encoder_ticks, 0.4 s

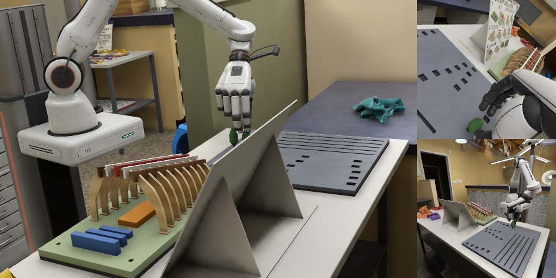R joints -50 32 97 -60 85 107, 502 318 105, 0 0 -100, 43 -90 0, 37, tips 21 37 176, 33 96 178, 9 96 178, -14 57 94, -30 56 84. Torso joints 484. Base. Camera 1469 -928 575, -64 71 -31, 76 64 -10
1484,2409,3153,1366,3020,3263,37,21,37,176,33,96,178,9,96,178,-14,57,94,-30,56,84,484,0,0,2048

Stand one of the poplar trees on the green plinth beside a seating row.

1485,2442,3162,1373,2976,3306,37,21,37,177,33,95,178,9,96,178,-14,57,94,-30,56,84,484,0,0,2048
